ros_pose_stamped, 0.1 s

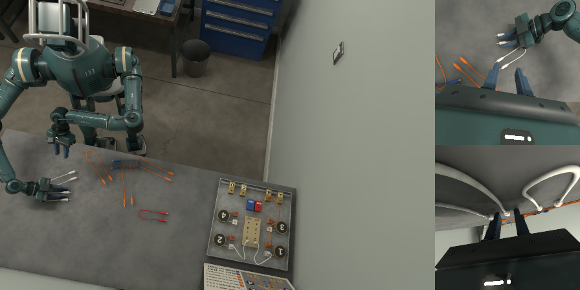R 555 -151 796, 6 82 -57, -100 7 0, 28. L 423 -108 974, 49 -25 -84, -45 -89 0, 34. Base. Camera 967 406 2203, -39 17 -91, 13 98 12
right_pose: {position: {x: 0.5550, y: -0.1510, z: 0.7960}, orientation: {x: -0.606, y: 0.647, z: 0.315, w: 0.338}}
right_gripper: {position: 0.0276}
left_pose: {position: {x: 0.4229, y: -0.1079, z: 0.9740}, orientation: {x: 0.932, y: -0.222, z: 0.278, w: 0.066}}
left_gripper: {position: 0.0338}
base: {forward: 0.0000, left: 0.0000, turn_left: 0.000}

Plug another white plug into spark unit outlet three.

right_pose: {position: {x: 0.5550, y: -0.1510, z: 0.7960}, orientation: {x: -0.606, y: 0.648, z: 0.314, w: 0.338}}
right_gripper: {position: 0.0000}
left_pose: {position: {x: 0.4232, y: -0.1077, z: 0.9741}, orientation: {x: 0.932, y: -0.222, z: 0.278, w: 0.066}}
base: {forward: 0.0000, left: 0.0001, turn_left: 0.000}
